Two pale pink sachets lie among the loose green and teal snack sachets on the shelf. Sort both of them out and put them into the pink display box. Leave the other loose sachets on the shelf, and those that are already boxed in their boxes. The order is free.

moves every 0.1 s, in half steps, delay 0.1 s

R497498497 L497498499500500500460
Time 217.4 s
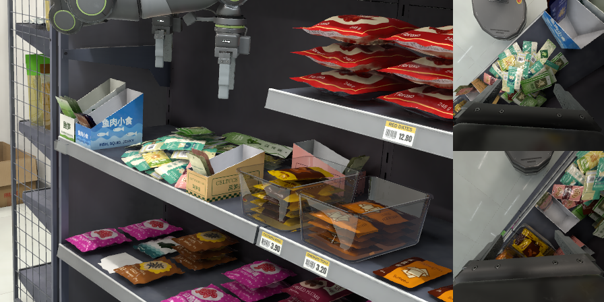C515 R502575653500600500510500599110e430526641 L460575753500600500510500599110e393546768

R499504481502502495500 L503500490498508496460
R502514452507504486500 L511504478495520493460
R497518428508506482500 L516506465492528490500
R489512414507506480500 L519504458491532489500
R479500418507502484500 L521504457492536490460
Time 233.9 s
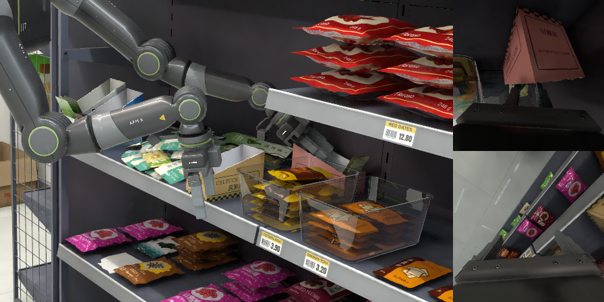C515 R494629624519598508513489599110e413595619 L568618702577560479544473586030e455568729

L494492502
L496474502503502501500
L499450498506502504500
L502428495507502508500
L496420495509504511500
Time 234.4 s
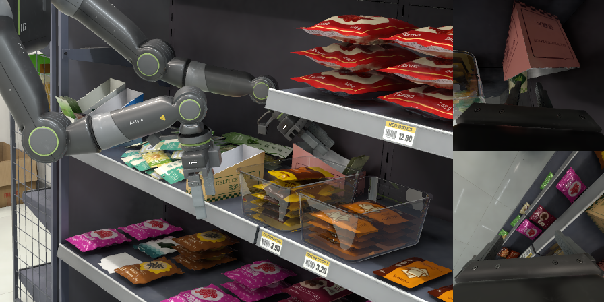C515 R494629624519598508513489599110e413595619 L568613702576562480545472585030e455568730

L466440501511510517500
L431470506513518521500
L406500512511522521500
L393518513509524522500
L389528515510524524500
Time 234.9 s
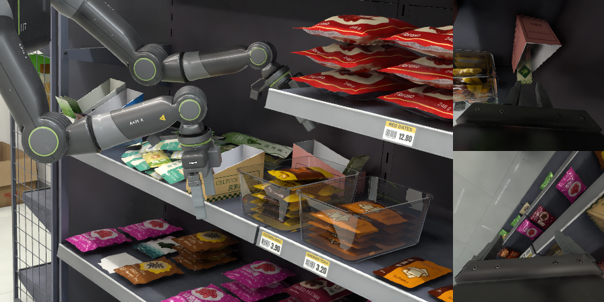C515 R494629624519598508513489599110e413595619 L556601703563575478559472576030e451574733

L391526514510522524500
L389524513509522522500
L389524513506522521500
L393528513506522521500
L401530510506520519500
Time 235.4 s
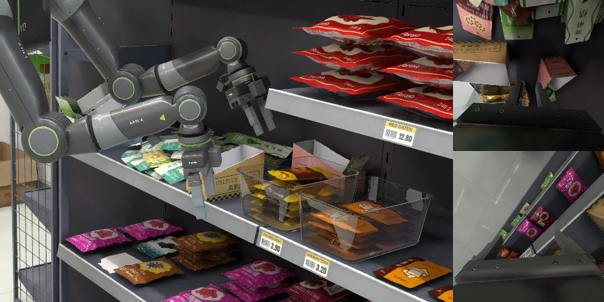C515 R494629624519598508513489599110e413595619 L526608707541587474578481559030e437587737

L411530504505518517500
L421532498504516516500
L435534494503514514500
L445532492503512512500
L458528491502510510500
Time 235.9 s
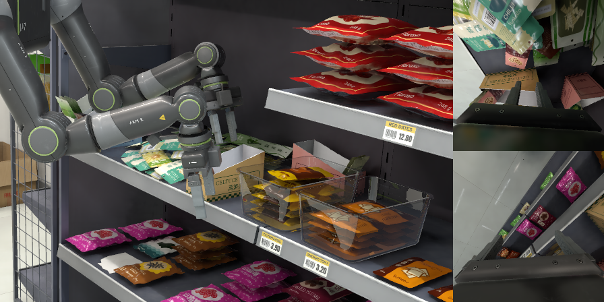C515 R494629624519598508513489599110e413595619 L503616708523594473589491545030e425595737

L469522493502508506500
L482512499502504504500
hold
hold
hold
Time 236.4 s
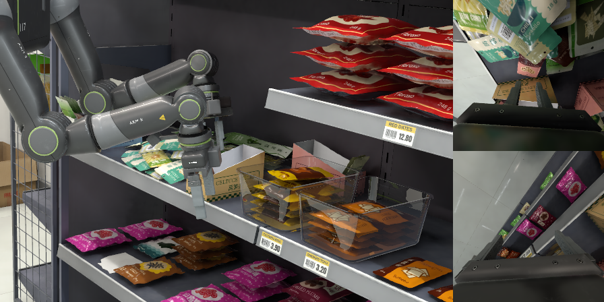C515 R494629624519598508513489599110e413595619 L496621706517595474592495540030e421597735

hold
L499498498
L502500499
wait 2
L498500501500500500540
L498510501500500500540
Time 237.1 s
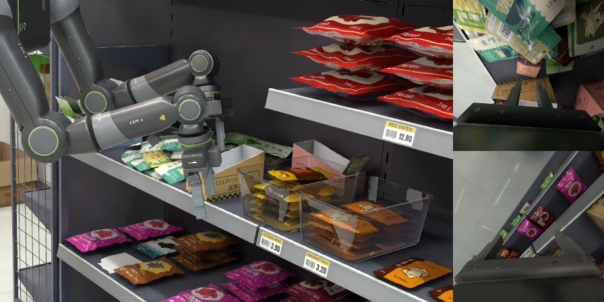C515 R494629624519598508513489599110e413595619 L497621706517595474592495540030e421597735

L499522503500500500540
L499526503499500498540
L499526503499500498540
L499526503500500500536
L498528501
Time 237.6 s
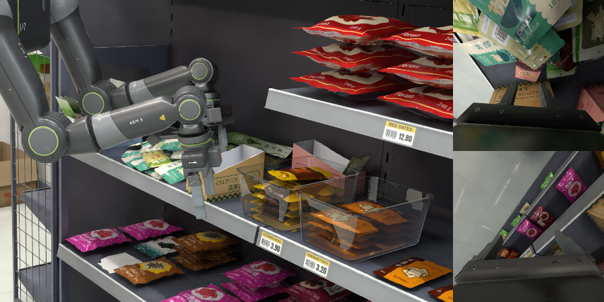C515 R494629624519598508513489599110e413595619 L497627707517595473592495540051e419598735

L496528502
L496526500
L497524499
L500524500
L498522501
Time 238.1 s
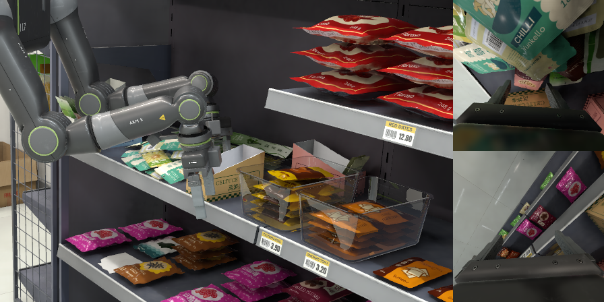C515 R494629624519598508513489599110e413595619 L497635707516595473592495540073e417598735

L498518501
L498508501
hold
hold
L498500501500500500460
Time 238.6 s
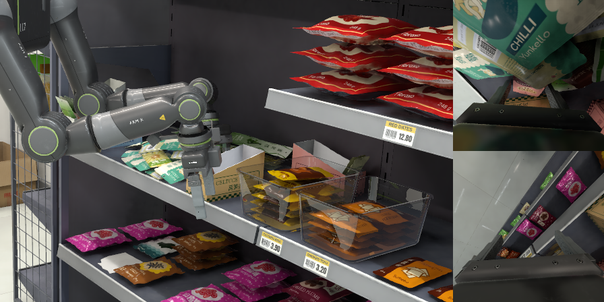C515 R494629624519598508513489599110e413595619 L497639707517595473592495540073e417599735

L498500501500500500460
L498498501500500500460
hold
L497498499500500500460
L497498499500500500490
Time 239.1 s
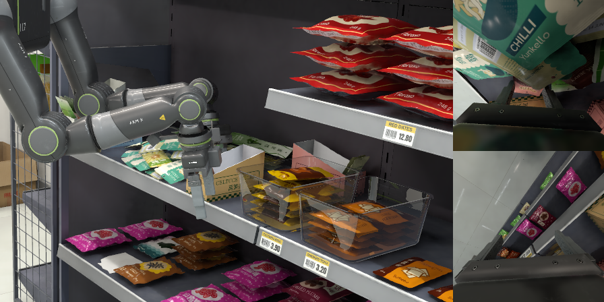C515 R494629624519598508513489599110e413595619 L497639707517595473592495540049e417599735

L498498501500500500490
L498498501500500500490
L500500500500500500490
L499500498500500500490
L498498501499500498490
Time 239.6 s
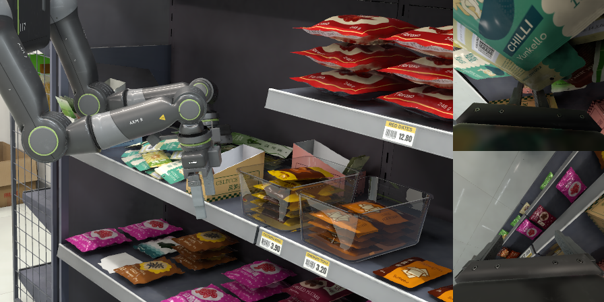C515 R494629624519598508513489599110e413595619 L497639707516595473592495540021e417599735

L498498501499500498490
L498498501500500500494
L497498499500500500494
hold
hold
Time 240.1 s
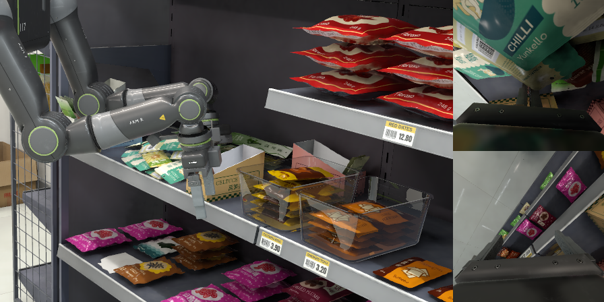C515 R494629624519598508513489599110e413595619 L497639707517595473592495540004e417599735

hold
hold
hold
hold
hold
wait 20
